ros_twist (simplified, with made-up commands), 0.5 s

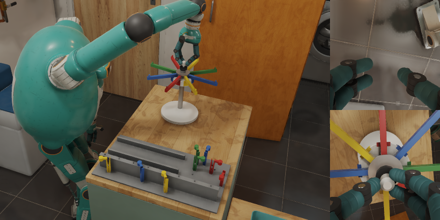R 493 -147 1169, -11 -2 -99, -77 63 7, 8, tips 0 -13 145, 12 13 147, -12 12 146. L 67 331 372, -7 -6 -100, -36 -93 9, 30, tips 0 24 146, 12 -23 147, -12 -23 147. Base. Camera 132 -1375 1829, 19 79 -58, 98 -20 5

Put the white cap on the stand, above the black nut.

right_twist: {linear: {x: 0.000, y: 0.001, z: -0.006}, angular: {x: 0.01, y: -0.02, z: 0.00}}
right_gripper: {position: 0.000}
right_thumb: {thumb_x: 0.000, thumb_y: 0.000, thumb_z: 0.000}
right_index: {index_x: 0.000, index_y: 0.000, index_z: 0.000}
right_middle: {middle_x: 0.000, middle_y: 0.000, middle_z: 0.000}
left_twist: {linear: {x: 0.000, y: 0.000, z: 0.000}, angular: {x: 0.00, y: 0.00, z: 0.00}}
left_gripper: {position: 0.030}
left_thumb: {thumb_x: 0.000, thumb_y: 0.000, thumb_z: 0.000}
left_index: {index_x: 0.000, index_y: 0.000, index_z: 0.000}
left_middle: {middle_x: 0.000, middle_y: 0.000, middle_z: 0.000}
cmd_vel: {linear: {x: 0.000, y: 0.000}, angular: {z: 0.000}}
